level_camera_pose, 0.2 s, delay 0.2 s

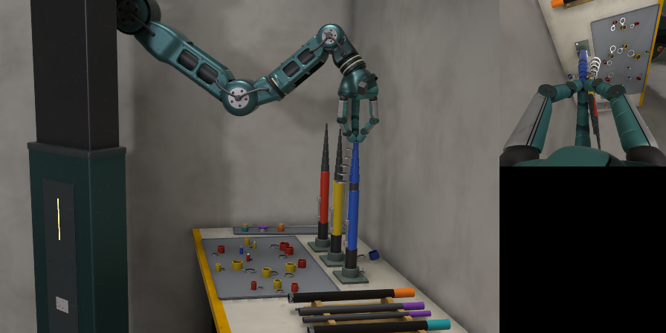R 260 189 1527, 1 100 0, -84 1 55, 1, tips 0 -9 152, 8 5 152, -7 4 152. Base. Camera 548, 0 17 99, 100 -1 0
R565547632501600500416501555001t500500500i500500500m500500500 B500500500

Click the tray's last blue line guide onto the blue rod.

R565553632500600500417500555000t500503499i497498499m504498498
